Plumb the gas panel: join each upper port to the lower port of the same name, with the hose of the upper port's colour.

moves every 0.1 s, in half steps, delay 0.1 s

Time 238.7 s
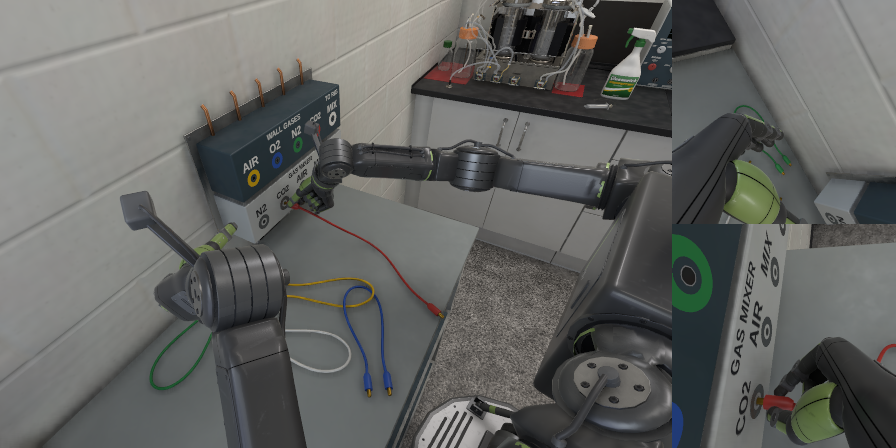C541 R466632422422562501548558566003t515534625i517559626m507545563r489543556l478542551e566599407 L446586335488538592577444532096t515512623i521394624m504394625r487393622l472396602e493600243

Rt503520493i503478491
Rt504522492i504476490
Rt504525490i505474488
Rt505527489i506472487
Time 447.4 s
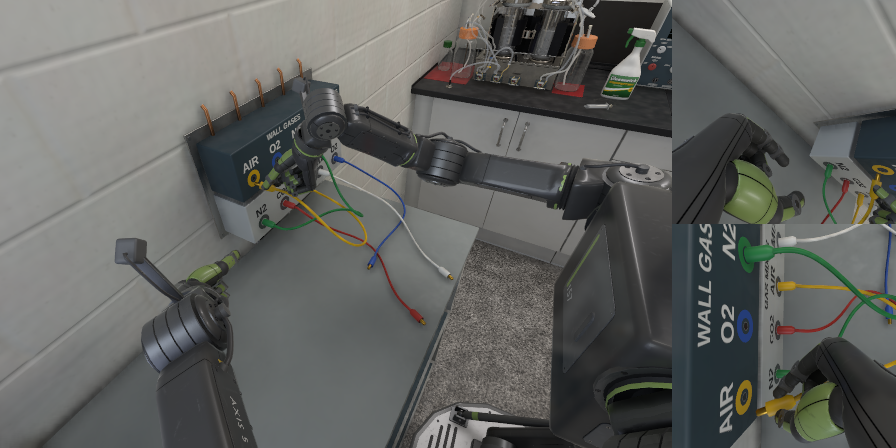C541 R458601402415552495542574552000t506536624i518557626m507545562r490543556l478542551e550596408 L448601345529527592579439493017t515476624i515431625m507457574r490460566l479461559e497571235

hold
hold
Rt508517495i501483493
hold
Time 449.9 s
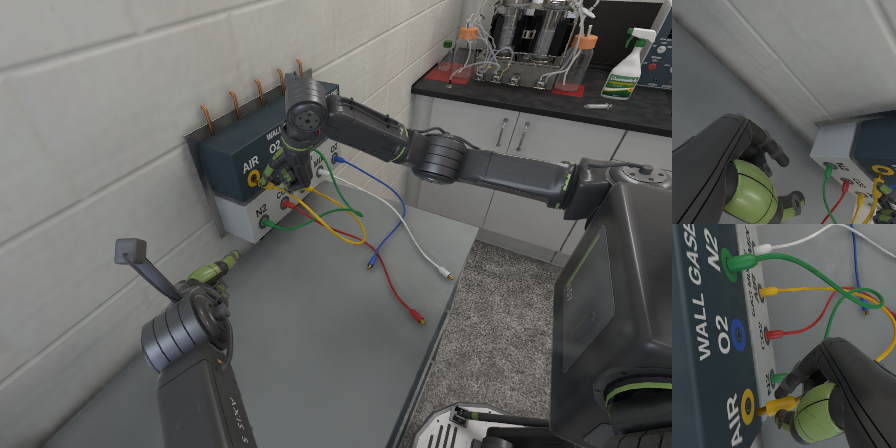C541 R458601403421561506558572538001t506535624i516557626m507545562r490543556l478542551e545588400 L448601345529527592579439493017t515476624i515431625m507457574r490460566l479461559e497571235

R502496504494516491500
R503496502497512493500
hold
hold
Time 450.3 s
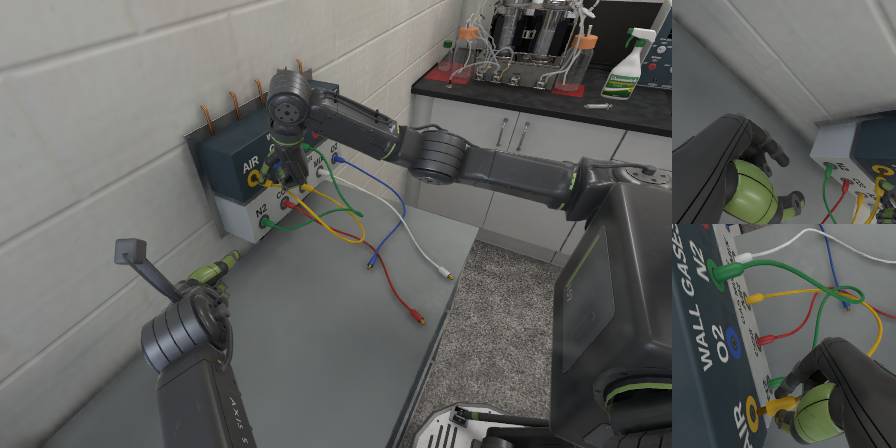C541 R457600404427567514568568528001t506535624i516557626m507545562r490543556l478542551e542582392 L448601345529527592579439493017t515476624i515431625m507457574r490460566l479461559e497571235

hold
hold
hold
R506500499
hold
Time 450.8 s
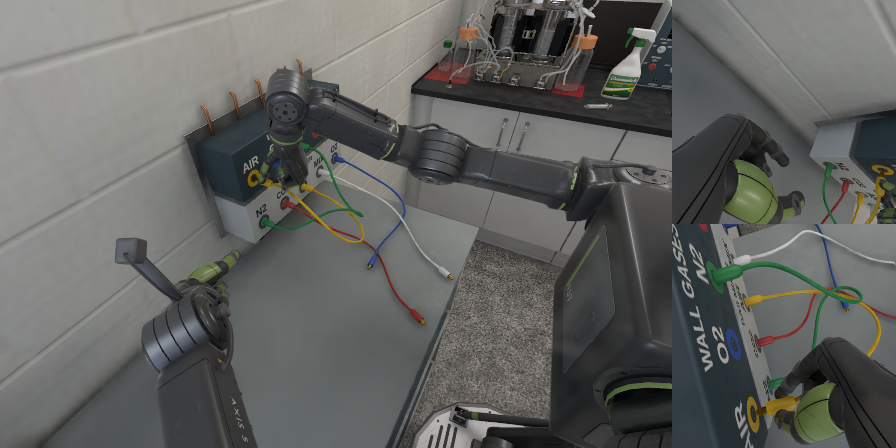C541 R457600405427567514568568528001t506535624i516557626m507545562r490543556l478542551e542583392 L448601345529527592579439493017t515476624i515431625m507457574r490460566l479461559e497571235

hold
hold
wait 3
R505496503494500501500
R504496505491502503500t509517495i503484494
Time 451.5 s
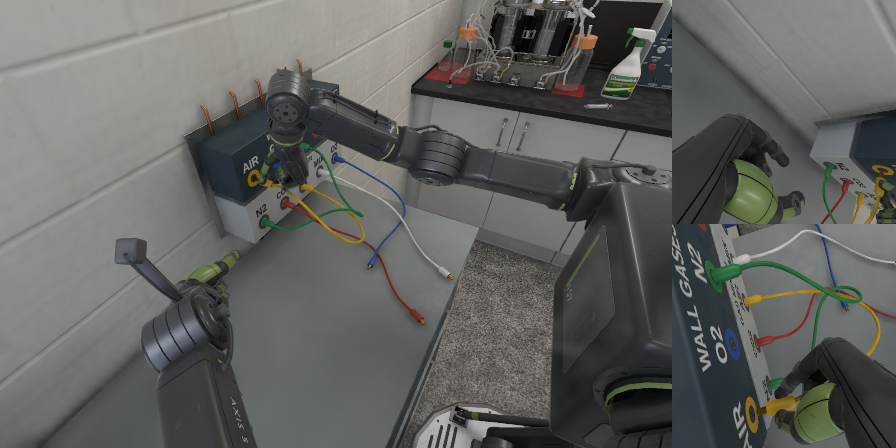C541 R457600404427567514568568528001t506535624i516557626m507545562r490543556l478542551e542583392 L448601345529527592579439493017t515476624i515431625m507457574r490460566l479461559e497571235

R501498506487502506500
R498500506484502506500
R499498509487502506500t508517496i502485495
R498496506491500503500
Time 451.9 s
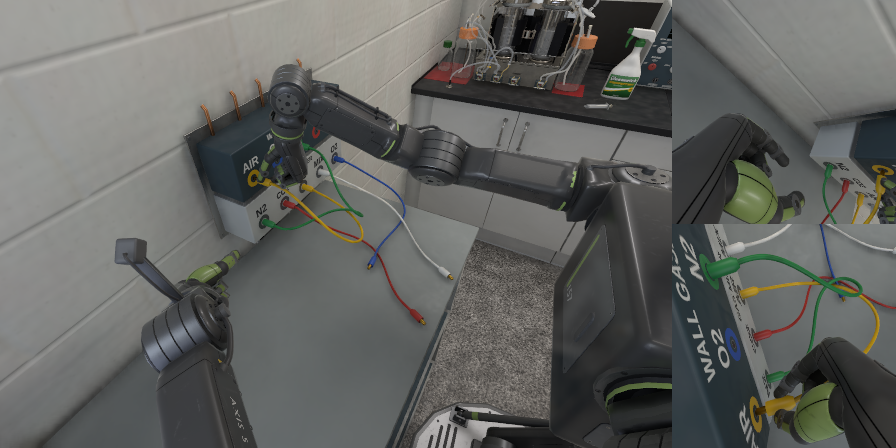C541 R456600405425565507565573519001t507535624i517558626m507545562r490543556l478542551e542583393 L448601345529527592579439493017t515476624i515431625m507457574r490460566l479461559e497571235

R500496504t508516496
R501498503
R501500503 L503498502
Rt508517495i502481493
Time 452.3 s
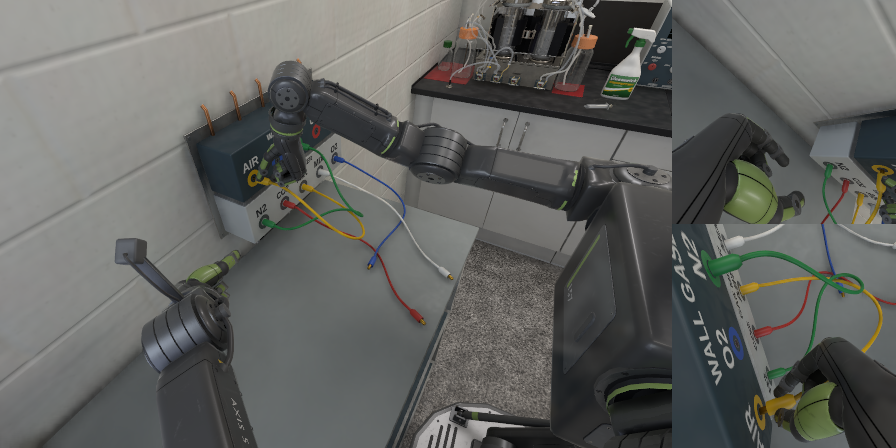C541 R456600406424565506565574517000t506536624i517558627m507545562r490543556l478542551e542582393 L448601345529527592579439493017t515476624i515431625m507457574r490460566l479461559e497571235

Rt509520493i503478491
Rt509522492i503475489
Rt509523491i498476488
Rt506508497i498494497
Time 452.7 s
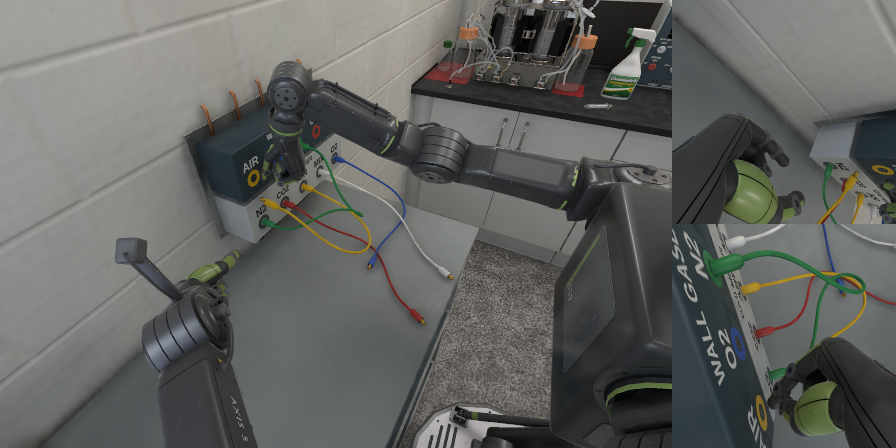C541 R455600406424565506565574517000t511551619i520542621m507545562r490543556l478542551e542582392 L448601346529527592579439493017t515476624i515431625m507457574r490460566l479461559e497571235

Rt507509497i500492496
Rt505492505i497509505m500499512r500497510l501497509
Rt506493504i498507503
Rt507505498i500494497m500499507r500498506l501499505
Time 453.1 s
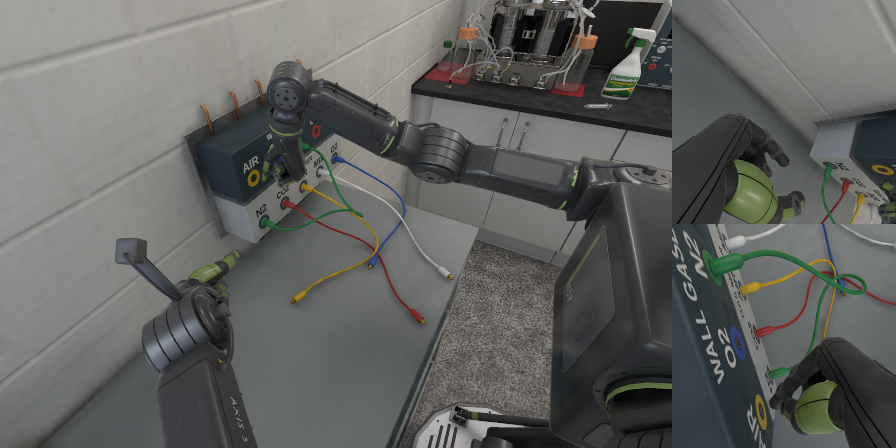C541 R455600406424565506565574517000t508548621i518545623m507543571r490541563l479539558e542582392 L448601345529527592579439493017t515476624i515431625m507457574r490460566l479461559e497571235

Rt509518492i503483490m500500497r500501498l500501498
Rt508509497i501491496m500500497r500500497l501500497
Rt507499501i500502501m500500497r500500497l501500498
Rt505494503i499507504m500500497r500500497l501501498
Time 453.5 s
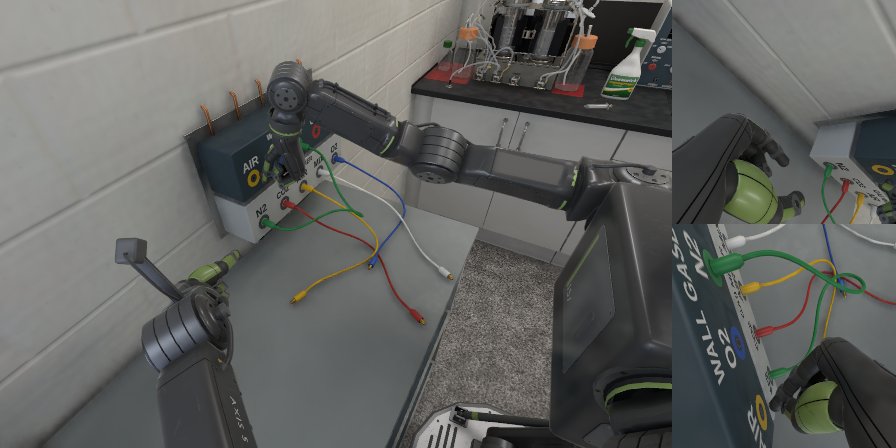C541 R455600406424565506565574517000t509550620i520542622m507544570r490541562l479539556e542582392 L448601345529527592579439493017t515476624i515431625m507457574r490460566l479461559e497571235

Rt505495502i499506503m500500497l500500498
Ri500504502m500500497r500501498l500501498
R507498500t505497501m500500499r500501500l500500499
R509498497t504496502i500505502m500500502r500500502l500500501
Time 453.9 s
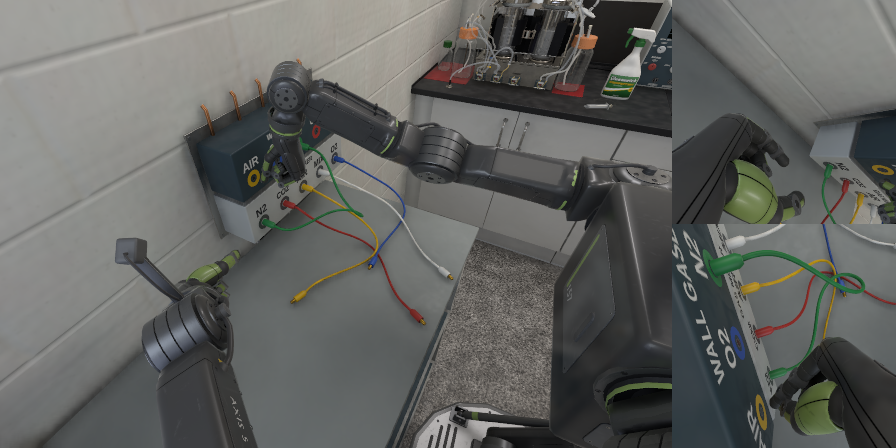C541 R455600406424565506565574517000t509548621i519545624m507544567r490541559l479540554e542582392 L448601345529527592579439493017t515476624i515431625m507457574r490460566l479461559e497571235

R512498496i500505502m500500504r500499503l500499503
Ri501505502m500500504r500499503l500499503
Rm500500503r500500503l500500503
R504498500i501505502m500500502
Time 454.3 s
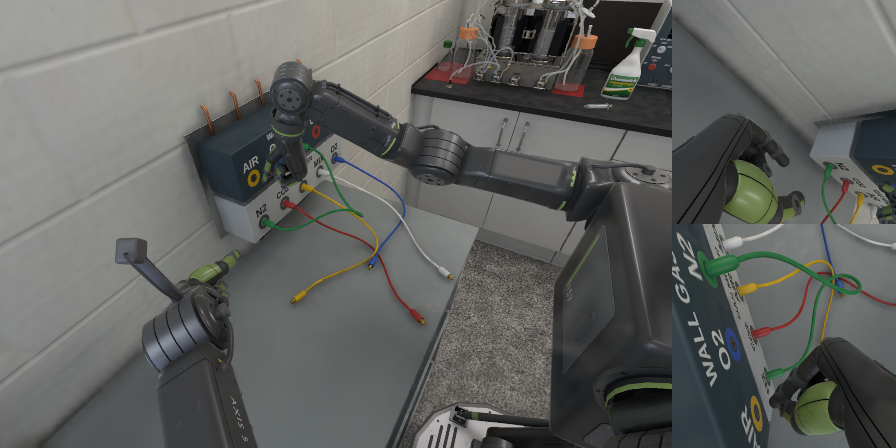C541 R457600405424565506565574517000t509547621i520545624m507544571r490540562l478539556e542584393 L448601345529527592579439493017t515476624i515431625m507457574r490460566l479461559e497571235

Rt503496501m500500502r500500502l501500502
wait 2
Rt503497501i501504501
Rm500500499r500500499l500500499
Rt502498500i501503501
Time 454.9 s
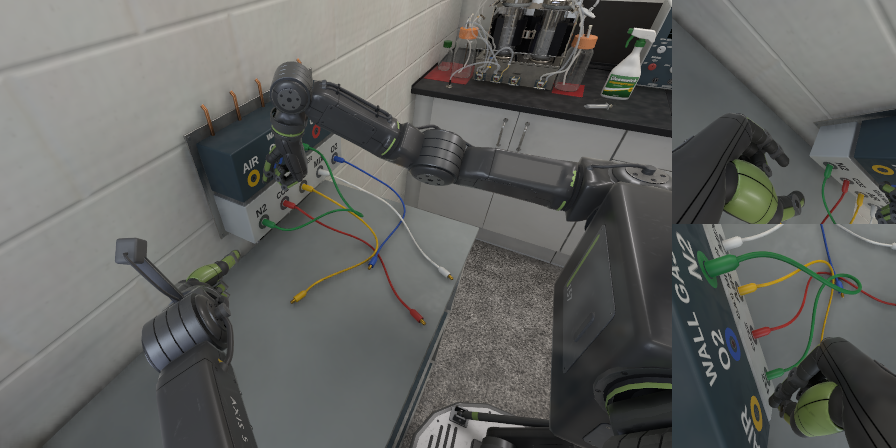C541 R457600405424565506565574517000t509547621i520545624m507544573r490540565l479539559e542584393 L448601345529527592579439493017t515476624i515431625m507457574r490460566l479461559e497571235

R506498499502498501500t502494501i501506502
R507498497505496503500t502485503i500515505m500500501r500500501l500500501
R510498495510490507500t502477503i499523504m500500502r500500502
R514500493516486508500i497519501l500500502
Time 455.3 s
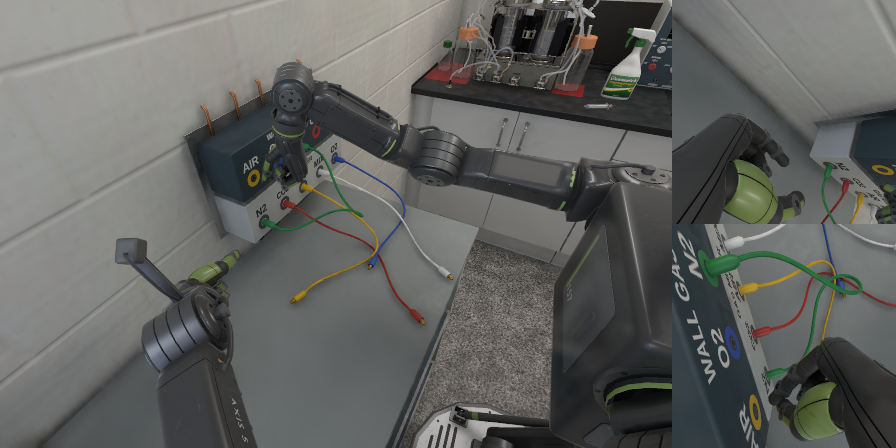C541 R457600405423564506563575521000t511538622i521556627m507544573r490540564l479539558e543587395 L448601345529527592579439493017t515476624i515431625m507457574r490460566l479461559e497571235

R516500489520482510500t501489500l500500501
R518500488523478512500t502496500i498504499
R518500483525476513500i498501499
R518498483525476513500t502500501
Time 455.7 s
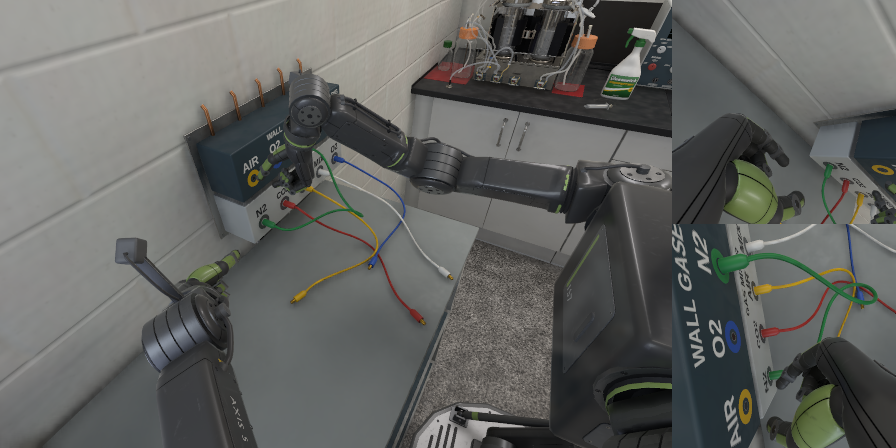C541 R459600402418557504554575538018t512524623i518570627m507544574r490540566l479539560e545595400 L448601345529527592579439493017t515476624i515431625m507457574r490460566l479461559e497571235

R517500485525476513500
R517502485525476513500i499500500
R517508478523476512500i499499500
R520516470522474510500
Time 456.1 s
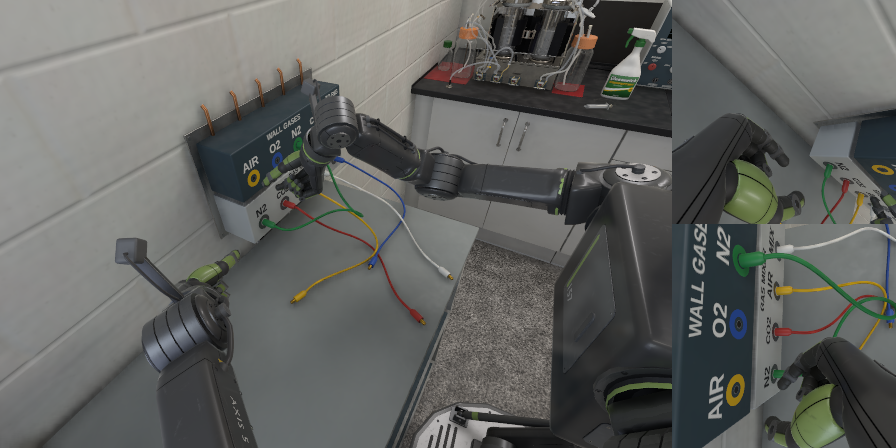C541 R462600398413549499538570560018t514524624i517570626m507544574r490540566l478539560e549603405 L448601345529527592579439493017t515476624i515431625m507457574r490460566l479461559e497571235

R522524459522472507500t501501500i499499499
R521532452521472504500
R522538448521470504500
R523542446522470502500
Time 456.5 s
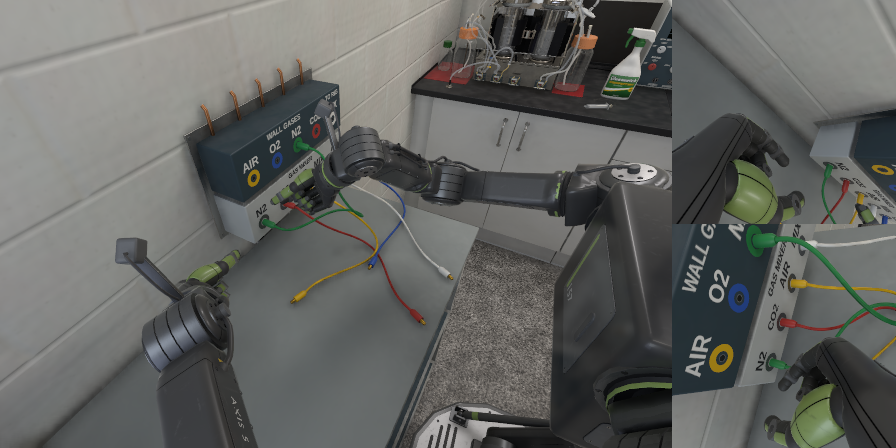C541 R466605389411545488520560577017t515524624i515568625m507544574r490540566l479539560e554611409 L448601345529527592579439493017t515476624i515431625m507457574r490460566l479461559e497571235

R521544449521470501500
R518546454520470499500
R514548464520470499500
R510550470521470497500
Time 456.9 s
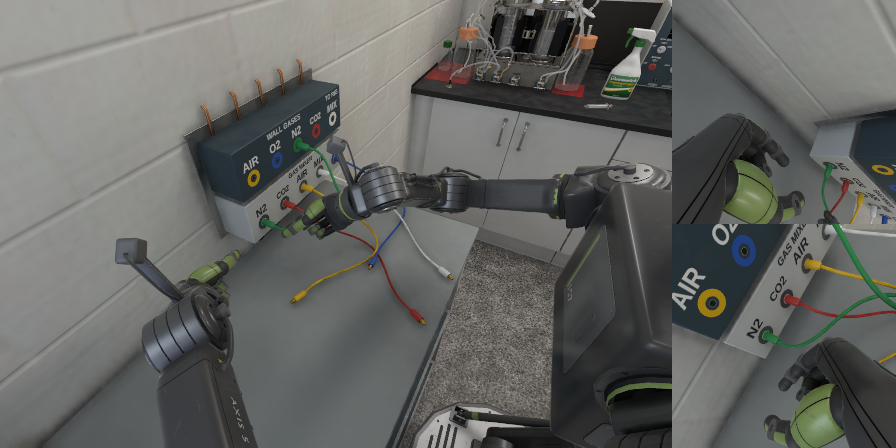C541 R470617376416548474498545589017t515525624i515569625m507544574r490540566l479539560e559619411 L448601345529527592579439493017t515476624i515431625m507457574r490460566l479461559e497571235

R508552477522470495500
R506554480520470494500e519510515
R506556483520470494500e521510516
R507556485520470494500e519508515
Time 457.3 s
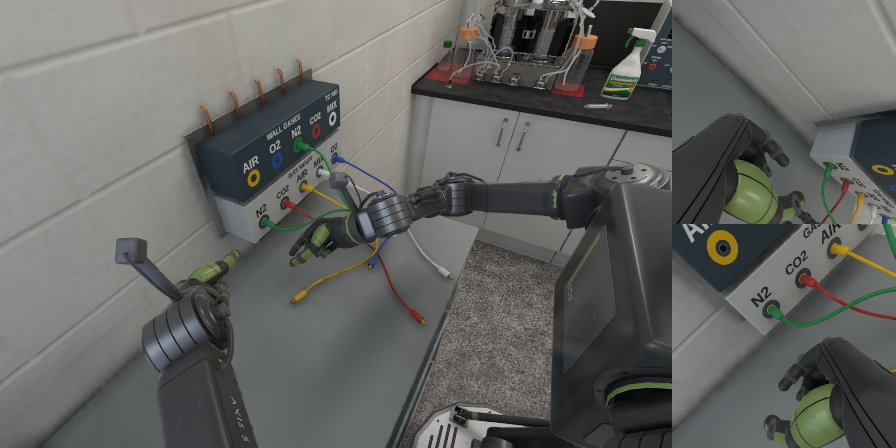C541 R471629371425556464479531593017t515525624i515569625m507544574r490540566l479539560e564622414 L448601345529527592579439493017t515476624i515431625m507457574r490460566l479461559e497571235

R505556492521470497500e522508517
R505552503520470499500
R505552518520470499500
R503552528519468500500
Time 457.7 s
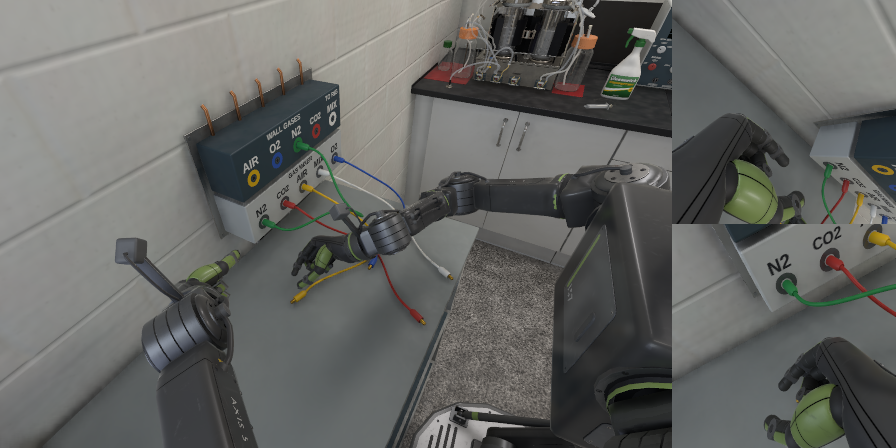C541 R473642370435563458459518589017t515525624i515569625m507544574r490540566l479539560e570624419 L448601345529527592579439493017t515476624i515431625m507457574r490460566l479461559e497571235

R504552538518468502500
R505550544518468502500
R507544545515472503500e537488531
R506534542512476503500
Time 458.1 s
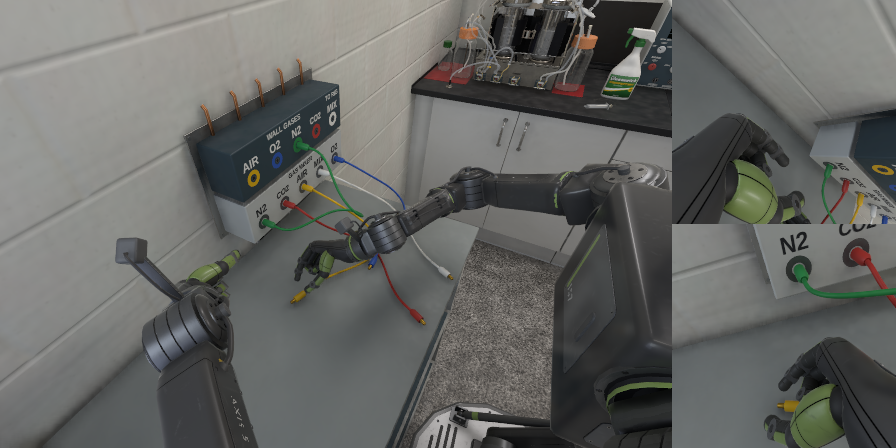C541 R473654378446569453438506579017t515525624i515569625m507544574r490540566l479539560e579623426 L448601345529527592579439493017t515476624i515431625m507457574r490460566l479461559e497571235

R506522535508484503500
R506514528505490503500
R505506515
R504500505500498500500
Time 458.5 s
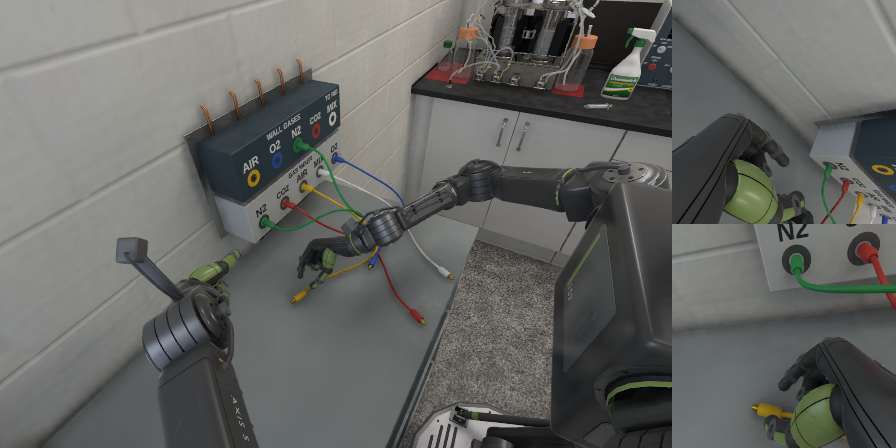C541 R474658384449571451430501572017t515525624i515569625m507544574r490540566l479539560e582622428 L448601346529527592579439493017t515476624i515431625m507457574r490460566l479461559e497571235

hold
hold
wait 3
R500498500
hold
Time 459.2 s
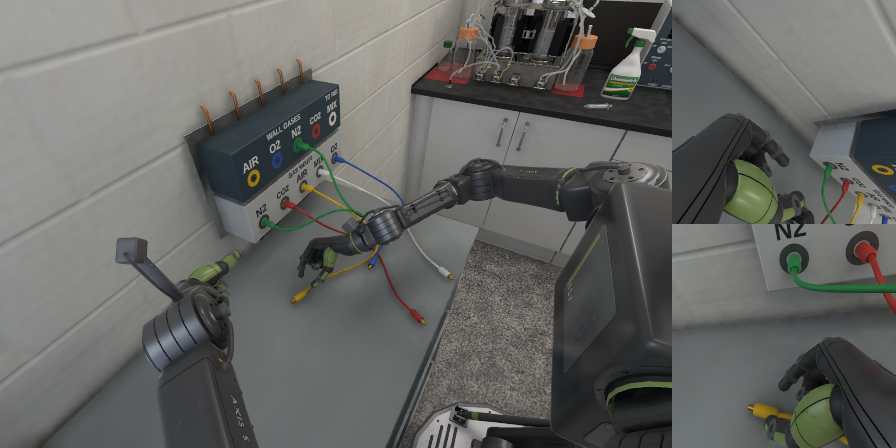C541 R475659385450571450430501571017t515525624i515569625m507544574r490540566l479539560e583622429 L448601346529527592579439493017t515476624i515431625m507457574r490460566l479461559e497571235

hold
hold
R494506494
R489518488502500501500
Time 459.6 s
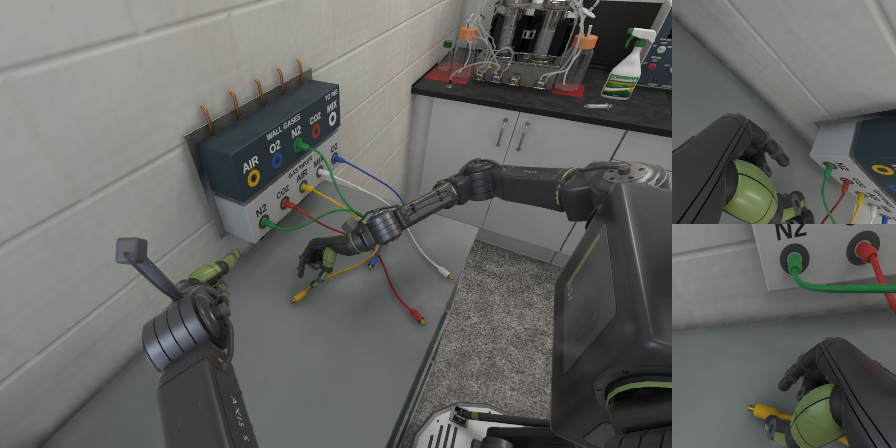C541 R474659385450571450430501571017t515525624i515569625m507544574r490540566l479539560e583622429 L448601346529527592579439493017t515476624i515431625m507457574r490460566l479461559e497571235

R485528483
R483532482
R489530488
R496524495
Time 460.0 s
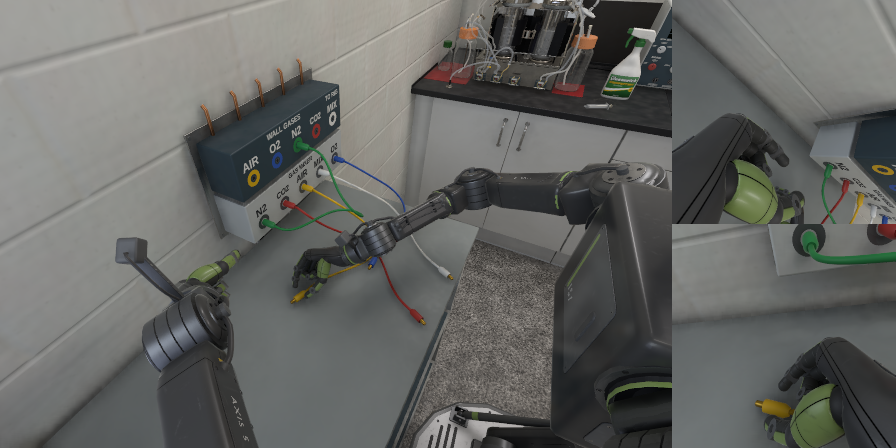C541 R470666381450571450430500571017t515525624i515569625m507544574r490540566l479539560e579627424 L448601345529527592579439493017t515476624i515431625m507457574r490460566l479461559e497571235

R500516500
R503512499
R503504499499500502500
hold
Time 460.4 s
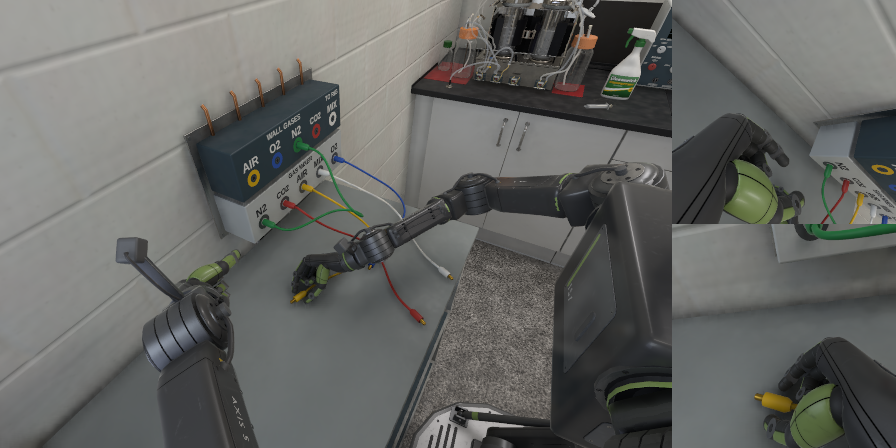C541 R470669381449571450430500571016t516525624i515569625m507544574r490540566l479539560e579628423 L448601346529527592579439493017t515476624i515431625m507457574r490460566l479461559e497571235

Rt499501500i500499500
Rt500510498i501490498m500500498r500500498l500500498
Rt501518495i503482495m500500497r500500497l501500497
R502500501t501520494i503481494m500500497
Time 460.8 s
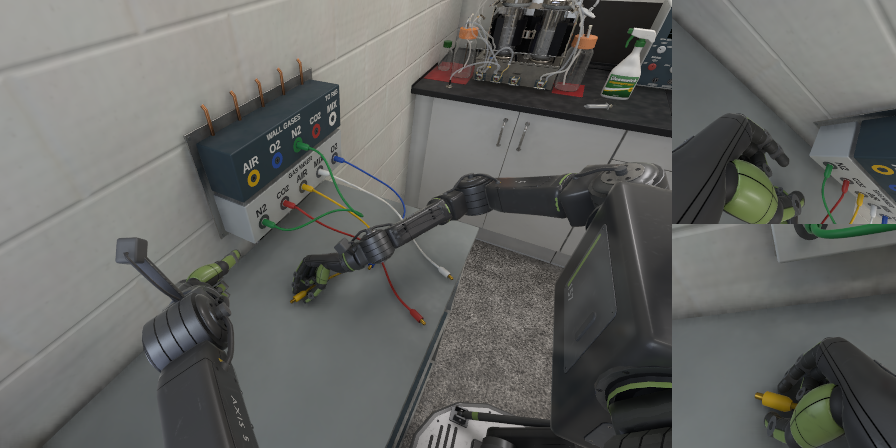C541 R470669381449570450430500571008t516530623i516563624m507544573r490540565l478539559e579629423 L448601345529527592579439493017t515476624i515431625m507457574r490460566l479461559e497571235

Rt498491502i498509502m499500502r500500502l500500502
Rt498488503i497512503m499500502r500500502l500500502
Rt499498501i499502501m500500502
R503504499t500511497i501488497m500500498r500500498l500500498
